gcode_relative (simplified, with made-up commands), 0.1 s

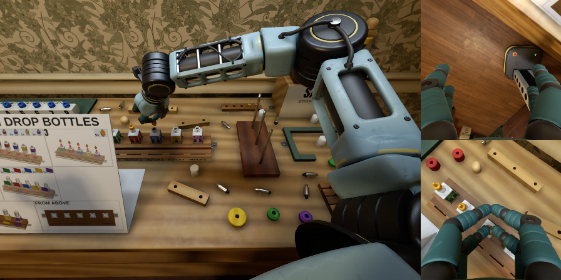R 611 -110 136, 56 10 -82, 17 -98 0, 0, tips 19 -6 130, 19 7 130, -19 8 131, -19 -8 131. L 329 405 241, 0 0 -100, 0 -100 0, 112, tips 19 66 131, 19 -66 131, -19 -66 131, -19 66 131. Base. Head -30 48. Camera 122 -38 518, 58 -34 -74, -51 -86 0

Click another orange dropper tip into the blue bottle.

G4 P0
